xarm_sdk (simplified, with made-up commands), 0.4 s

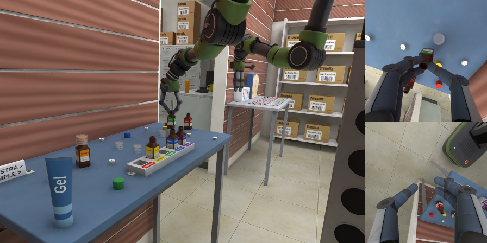R 501 -376 998, -5 5 -100, -70 71 7, 33, tips 0 -25 146, 12 24 146, -12 24 146. L 619 -9 898, -7 -4 -100, 87 49 -8, 5, tips 0 11 143, 12 -14 146, -12 -9 145. Base. Camera -155 765 1091, 66 -72 -22, -73 -68 4
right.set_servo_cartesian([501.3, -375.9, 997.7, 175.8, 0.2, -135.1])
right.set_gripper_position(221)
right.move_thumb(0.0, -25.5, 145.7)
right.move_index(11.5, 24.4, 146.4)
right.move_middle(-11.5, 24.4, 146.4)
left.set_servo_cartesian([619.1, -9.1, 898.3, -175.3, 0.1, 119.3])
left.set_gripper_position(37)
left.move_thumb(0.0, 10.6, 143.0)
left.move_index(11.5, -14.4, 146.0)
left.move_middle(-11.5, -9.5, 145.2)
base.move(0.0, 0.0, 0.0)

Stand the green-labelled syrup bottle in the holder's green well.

right.set_servo_cartesian([500.8, -375.5, 998.1, 175.9, 0.2, -135.1])
right.set_gripper_position(222)
right.move_thumb(0.0, -25.8, 145.8)
right.move_index(11.5, 24.7, 146.5)
right.move_middle(-11.5, 24.7, 146.5)
left.set_servo_cartesian([566.5, 53.5, 955.7, -175.5, 0.1, 116.7])
left.set_gripper_position(0)
left.move_thumb(0.0, -11.2, 131.1)
left.move_index(11.5, 8.6, 135.0)
left.move_middle(-11.5, 8.4, 136.3)
base.move(-0.1, 0.0, 0.0)
